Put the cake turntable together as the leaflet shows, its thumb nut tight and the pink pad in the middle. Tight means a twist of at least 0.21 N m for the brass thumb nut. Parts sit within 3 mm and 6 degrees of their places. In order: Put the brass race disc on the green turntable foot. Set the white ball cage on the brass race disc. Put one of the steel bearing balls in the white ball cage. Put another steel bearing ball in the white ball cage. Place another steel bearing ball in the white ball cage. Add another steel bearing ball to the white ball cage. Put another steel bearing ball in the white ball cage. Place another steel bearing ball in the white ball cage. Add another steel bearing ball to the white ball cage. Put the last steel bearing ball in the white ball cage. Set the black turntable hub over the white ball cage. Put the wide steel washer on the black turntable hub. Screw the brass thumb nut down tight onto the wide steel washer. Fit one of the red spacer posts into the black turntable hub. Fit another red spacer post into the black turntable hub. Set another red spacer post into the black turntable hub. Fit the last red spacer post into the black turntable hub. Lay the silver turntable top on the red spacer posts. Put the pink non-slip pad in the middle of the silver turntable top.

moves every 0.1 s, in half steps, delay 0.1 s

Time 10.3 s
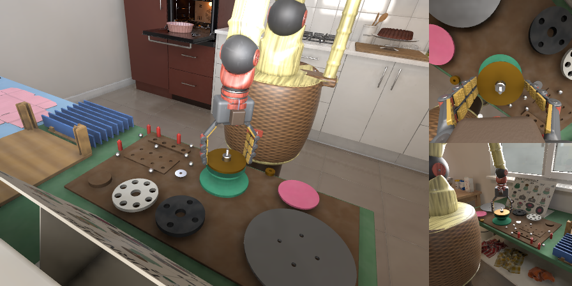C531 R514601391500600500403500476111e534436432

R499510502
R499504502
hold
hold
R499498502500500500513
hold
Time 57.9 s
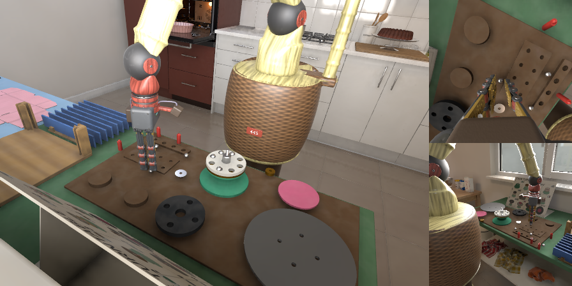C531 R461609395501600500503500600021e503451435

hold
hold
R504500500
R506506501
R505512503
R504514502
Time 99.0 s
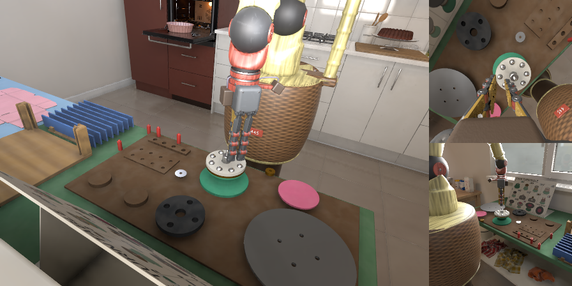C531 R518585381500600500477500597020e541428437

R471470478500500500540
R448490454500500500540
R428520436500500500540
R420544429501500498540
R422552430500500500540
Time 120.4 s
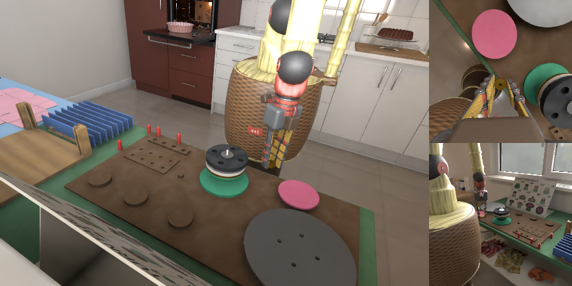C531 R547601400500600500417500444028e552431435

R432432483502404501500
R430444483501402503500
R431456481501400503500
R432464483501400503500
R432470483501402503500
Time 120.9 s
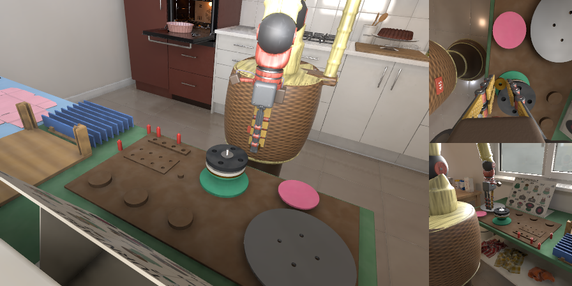C531 R531587395500600501486501401028e546425443

R433478484501406503500
R441486486501420503500
R456494490502438501500
R470500493500456500500
R480504496499472502500
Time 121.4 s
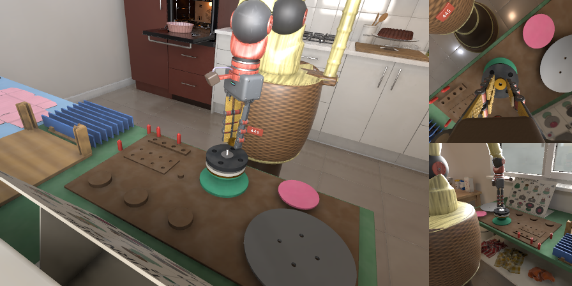C531 R517583391500600501553501415028e540425442

R488506501499484502500
R495506502
R499502502500498500500
hold
hold
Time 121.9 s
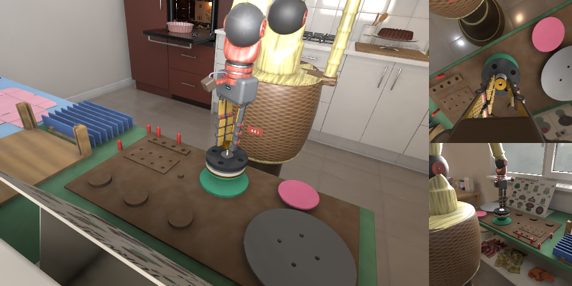C531 R514585391499600501562502421028e539426441

hold
R499500502498500499500
R499504502
R499510502
R499514502
R500514504
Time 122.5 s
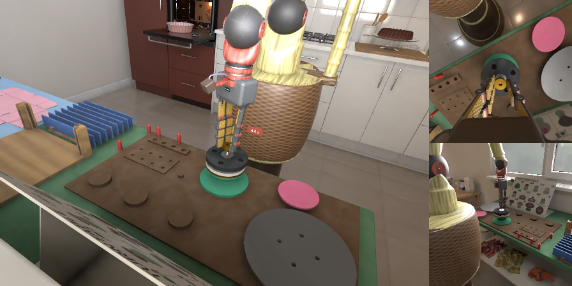C531 R515587391500600501562501421028e538428439

R498512504
R499504502
R499500502
hold
hold
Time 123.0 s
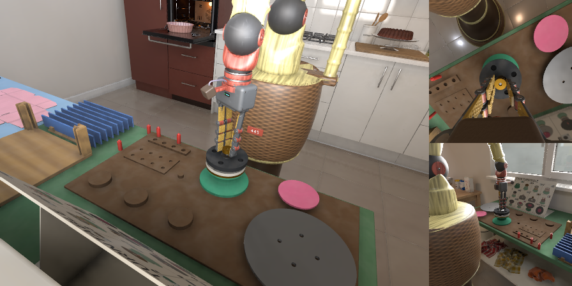C531 R515589391500600501562501421028e538429438

R499496502500542500500
R499498502500584500500
R499498502500612500500
R499498502500622500500
R499498502498626499500
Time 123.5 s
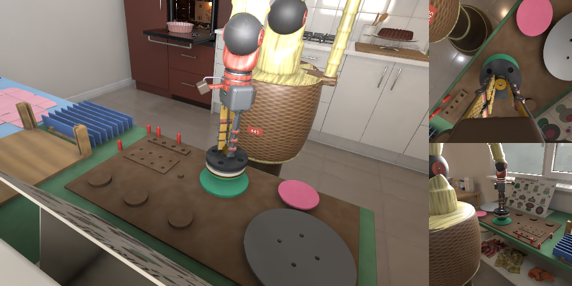C531 R515589391500600501496501400028e538429438

R499498502498626499500
R499498502500626500500
R499498502500626500500
R499498502500626500500
R499498502498626499500
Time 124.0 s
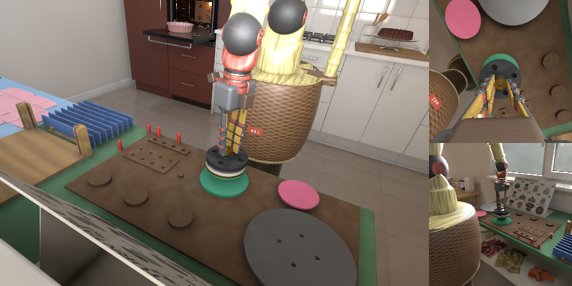C531 R514589391500600502409501459028e537429438

R501498503498628499500
R501498503500628500500
R501498503500626500500
R501498503500626500500
R499498502498626499500
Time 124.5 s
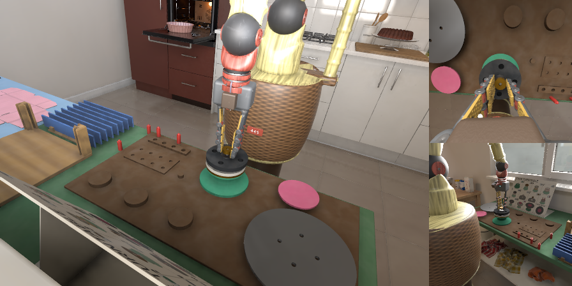C531 R514589391501600501417500555028e537429438

R499498502498626499500
R499498502500626500500
R500498500500626500500
R500498500500628500500
R500498500499628502500
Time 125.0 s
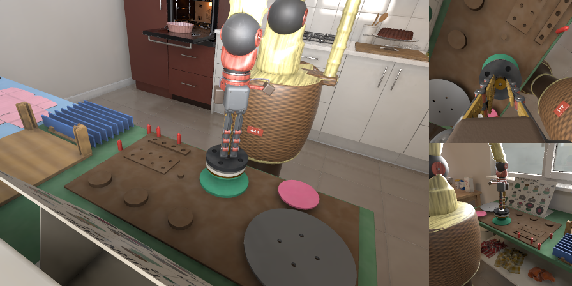C531 R515590391501600500513499599028e537429438

R500498500499626502500
R500498500498624499500
R499498502498618499500
R499498502497606501500
R499498502499566502500
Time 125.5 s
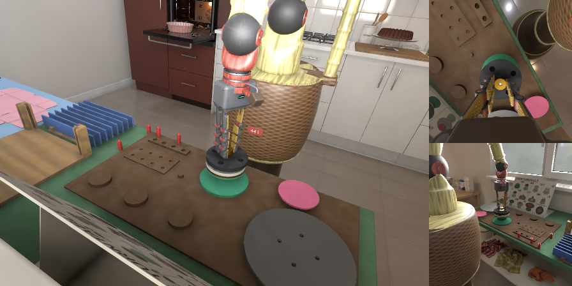C531 R515590391500600500593500535028e537429438

R499496502500528500500
hold
hold
R499498502500498500510
R499498502500498500508
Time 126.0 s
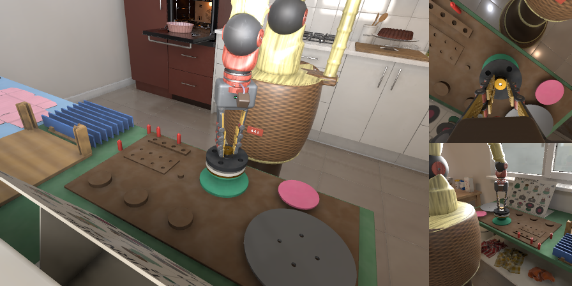C531 R515590391500600500599500515028e538429438

hold
hold
R499496502
hold
R499496502498494499500
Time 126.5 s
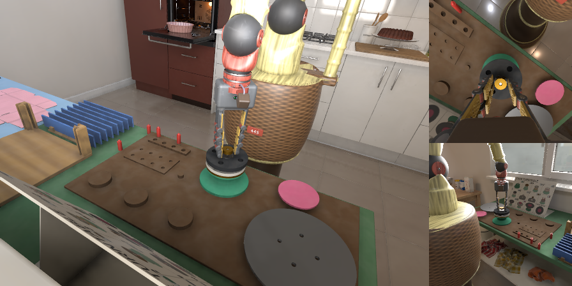C531 R514590391500600500599500516036e538429438

R500498504500458500500
R500498504500418500500
R501498503500390500500
R499496502500380500500
R499496502500376500500
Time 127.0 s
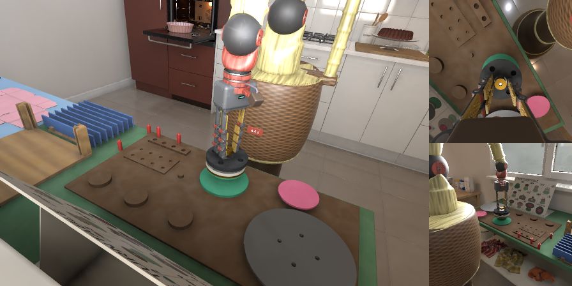C531 R515590391500600500573500569036e537429438

R499496502500374500500
R499498502500374500500
R498498504500374500500
R500498504500374500500
R499496502500374500500
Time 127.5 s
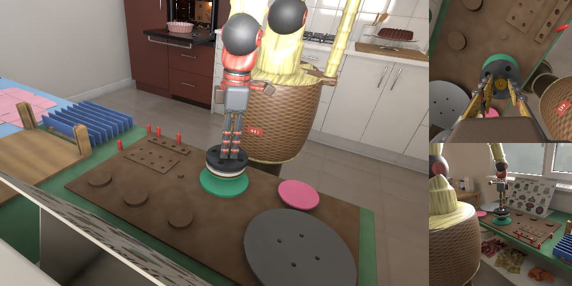C531 R514590391501600500471500596036e537429438

R499496502500374500500
R499498502500374500500
R501498503500374500500
R501498503500374500500
R499496502500374500500
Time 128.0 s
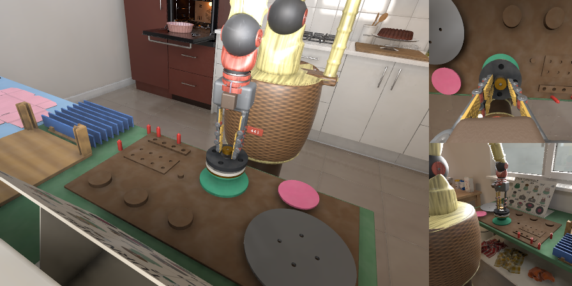C531 R515590391501600501401501516036e537429438

R498496504500374500500
R499496502500374500500
R501498503500374500500
R499498502500374500500
R499498502500374500500
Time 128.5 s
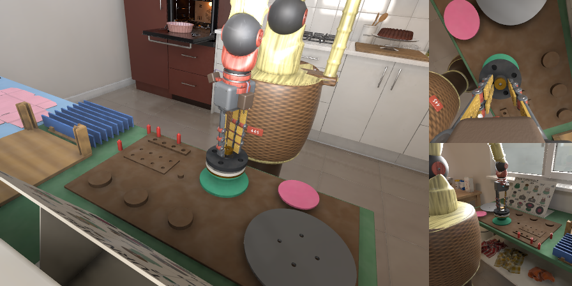C531 R515590391500600501442501419036e538429438

R499496502500374500500
R501496503499374502500
R500496504499380502500
R500498504500396500500
R499498502500434500500
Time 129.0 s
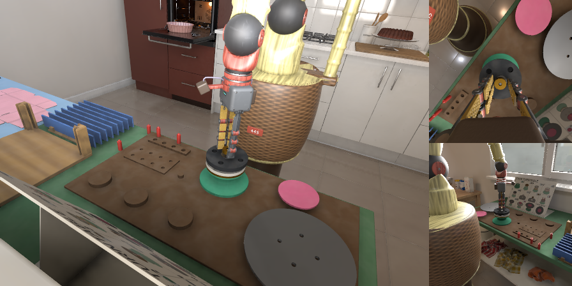C531 R515590391499600501545501411036e538429438

hold
hold
hold
R501496503500500500480
hold
hold
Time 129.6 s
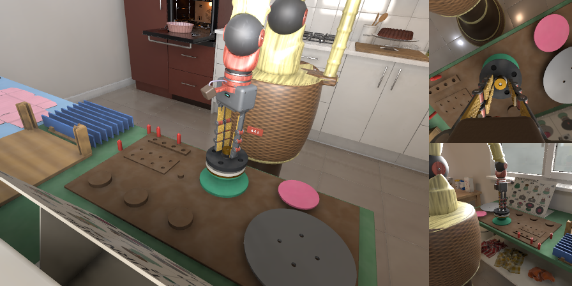C531 R515590391499600501562501421036e538429438

hold
hold
R499498502
hold
hold
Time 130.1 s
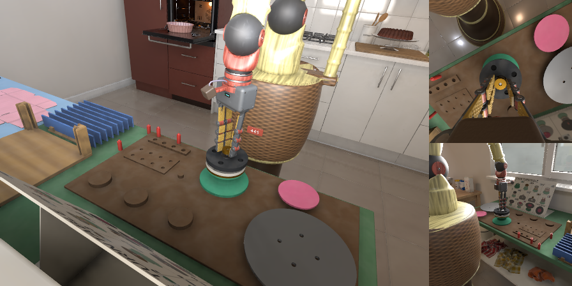C531 R515590391499600501562501421028e538429438

R499498502498524499500
R499498502498564499500
R499498502498598499500
R499498502500616500500
R499498502498624499500
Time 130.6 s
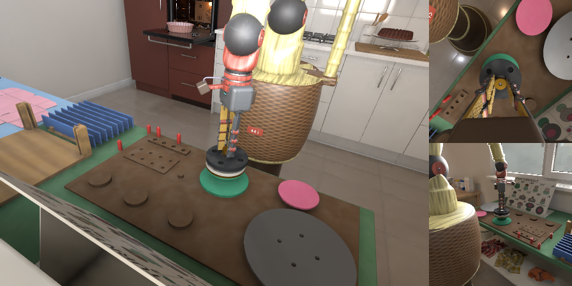C531 R515590391499600501495501400028e538429438

R499498502498626499500
R499498502498626499500
R499498502500626500500
R499498502500626500500
R499498502498626499500
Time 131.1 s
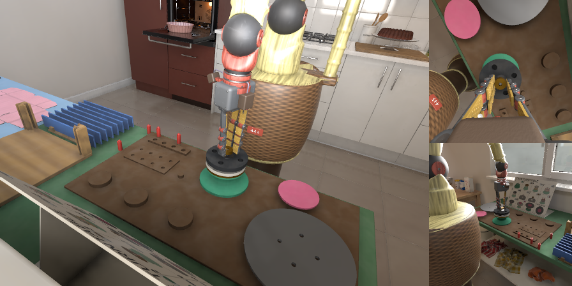C531 R514590391500600502408501460028e538430438

R499498502498626499500
R499498502498628499500
R499498502500628500500
R499498502500626500500
R499498502498626499500
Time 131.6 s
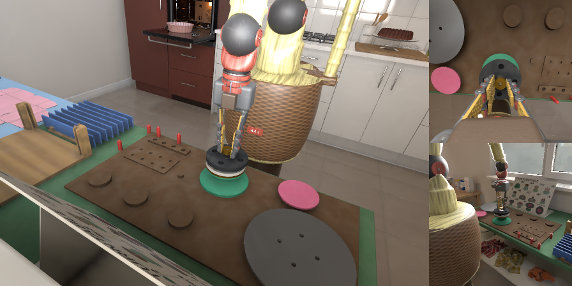C531 R514590391501600501417500556028e537430438

R499498502497626501500
R499498502500626500500
R500498500498626499500
R500498500498628499500
R499498502499626502500
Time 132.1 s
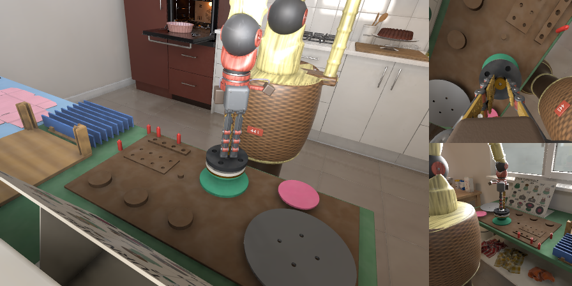C531 R515590391501600500525499597028e537429438

R499498502499626502500
R499498502498626499500
R499498502498622499500
R499498502499616502500
R499498502499588502500
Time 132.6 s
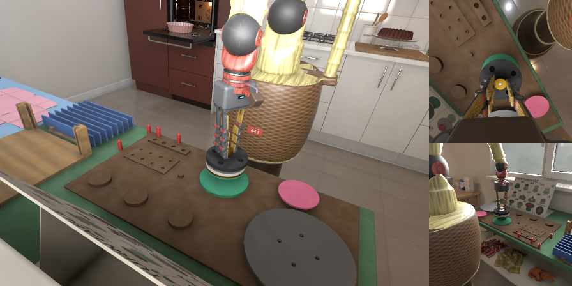C531 R515590391500600500594500534028e538429438

R499498502500546500500
hold
hold
R499498502499500502510
R499498502499500502508
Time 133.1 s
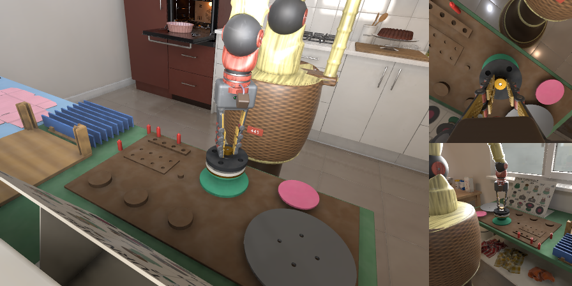C531 R515590391500600500599500514028e538429438

hold
hold
hold
hold
R500496504498492499500
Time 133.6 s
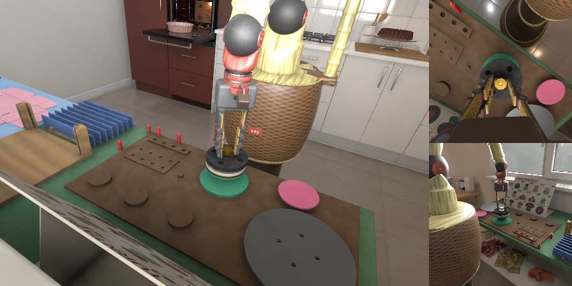C531 R515590391499600500599501515036e538429438

R499496502500458500500
R499498502500418500500
R499498502500390500500
R500498504500378500500
R500496504500374500500
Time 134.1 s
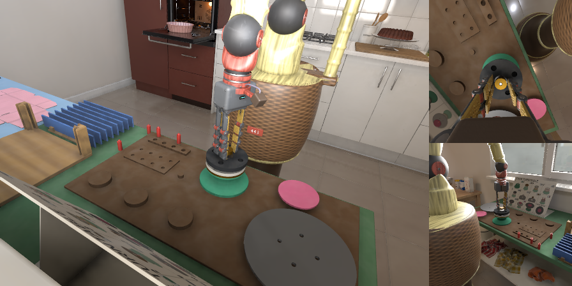C531 R515590391500600499565500576036e538429439

R501496503500374500500
R499496502500374500500
R499498502502374501500
R499498502502374501500
R499498502500374500500
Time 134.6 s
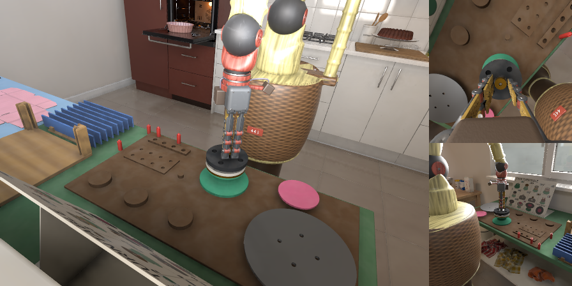C531 R515590391501600501461500592036e537430438

R499496502500374500500
R498496504500374500500
R499496502500374500500
R499498502500374500500
R499498502500374500500
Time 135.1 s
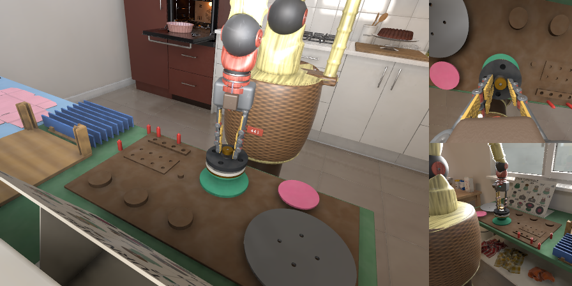C531 R515590391501600501400501494036e537430438

R500498504500374500500
R500498504500374500500
R501498503500374500500
R499496502500374500500
R499496502500374500500
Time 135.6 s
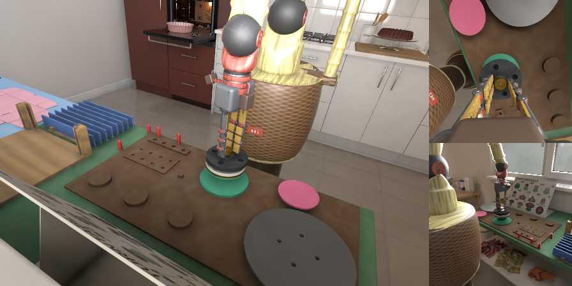C531 R515590391500600501451501413036e538430438

R499496502500374500500
R499498502500374500500
R499498502500380500500
R501498503500394500500
R501496503498434499500
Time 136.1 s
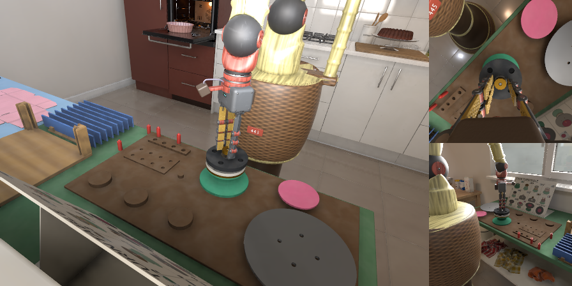C531 R515590391500600501552501415036e538430438

hold
R498496504499496502500
hold
hold
R499498502500502500480
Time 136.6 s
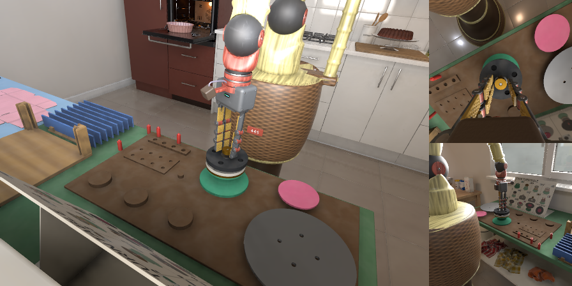C531 R515590391499600501562501421036e538429438

hold
hold
hold
hold
hold
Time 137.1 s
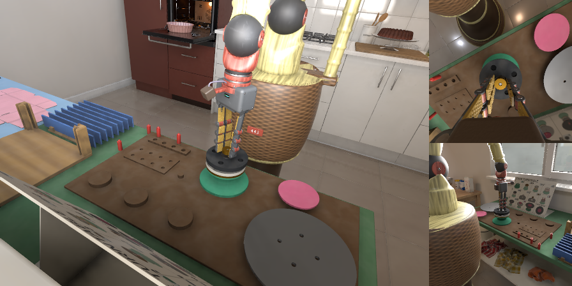C531 R514590391499600501561501421028e538430438

R501496503498506499500
R501496503498542499500
R499496502500582500500
R499496502501610498500
R501496503498620499500
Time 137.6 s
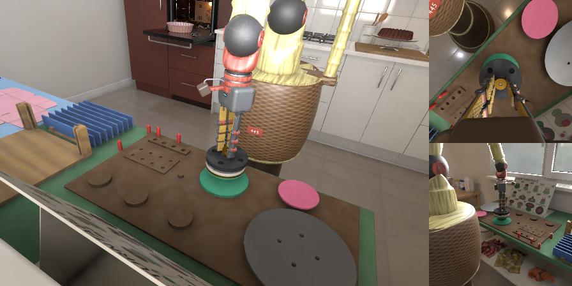C531 R514590391499600501517501401028e538430438

R501496503498624499500
R501496503500626500500
R501496503500626500500
R499496502498626499500
R499496502498626499500
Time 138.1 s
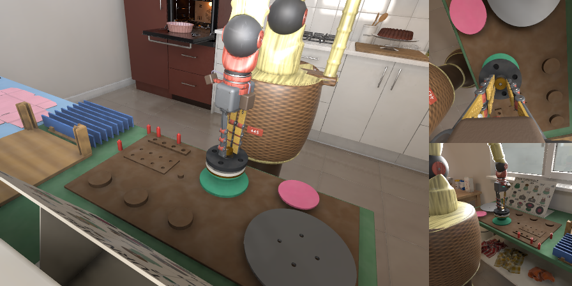C531 R514590391500600501413501450028e538430438

R499496502498628499500
R500496500500628500500
R500496500498626499500
R500496500498626499500
R500496500498626499500
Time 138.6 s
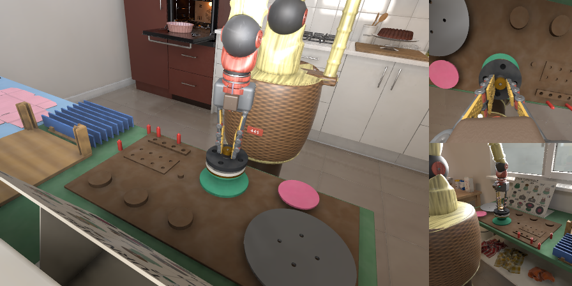C531 R515590391501600501411500546028e537430438

R500496500498626499500
R499496502498626499500
R499496502498626499500
R499496502500626500500
R499496502499628502500
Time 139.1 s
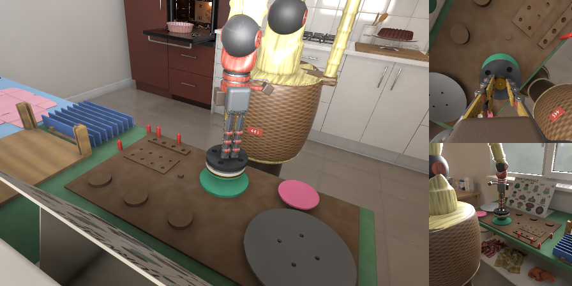C531 R515590391501600501502499600028e537430438

R499496502499628502500
R499496502497626501500
R499496502497624501500
R499496502498618499500
R499496502500606500500
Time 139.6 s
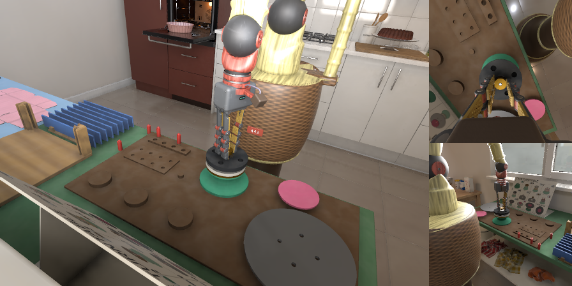C531 R515590391500600500590500543028e537430438

R499496502500566500500
R499496502500526500500
hold
hold
R499496502499500502510
R499496502499500502508
